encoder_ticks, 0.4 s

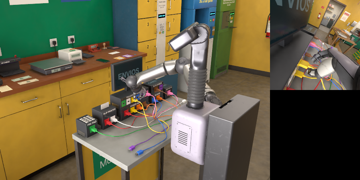R joints 125 30 39 86 83 83 -24, 594 -266 984, 42 -10 -90, -19 -98 2, 26, tips 13 20 104, 20 59 105, 5 59 105, -9 33 55. Torso joints 742. Base. Camera -418 845 1617, 63 -68 -36, -74 -68 -1
3475,2391,2492,3026,2988,2994,1770,26,13,20,104,20,59,105,5,59,105,-9,33,55,742,0,0,2048

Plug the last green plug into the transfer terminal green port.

3650,2478,2490,3322,3002,3071,1816,26,13,20,104,20,59,105,5,59,105,-9,33,55,742,0,0,2048
